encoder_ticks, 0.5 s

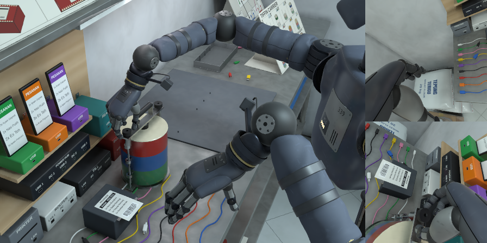R joints 95 43 -96 84 89 -58 0, 631 -198 225, -4 -15 -99, 75 64 -13, 21, tips 15 22 124, 15 72 125, 7 44 73, -10 41 64, -22 40 58. L joints 75 61 -41 123 71 -103 50, 475 270 375, 0 0 -100, -100 0 0, 96, tips 15 12 123, 21 -106 124, 4 -106 125, -13 -107 122, -28 -104 102. Torso joints 782. Base. Camera 575 861 973, -8 -82 -56, -100 8 2
3134,2538,951,3008,3065,1388,2050,21,15,22,124,15,72,125,7,44,73,-10,41,64,-22,40,58,2906,2736,1579,3449,2859,875,2619,96,15,12,123,21,-106,124,4,-106,125,-13,-107,122,-28,-104,102,782,0,0,2048

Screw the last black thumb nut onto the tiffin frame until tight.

3058,2394,1083,2659,3345,1087,1266,15,15,26,124,15,66,125,6,44,74,-10,40,66,-21,39,59,2906,2737,1580,3449,2860,875,2618,96,15,12,123,21,-106,124,4,-106,125,-13,-107,122,-28,-104,102,782,0,0,2048
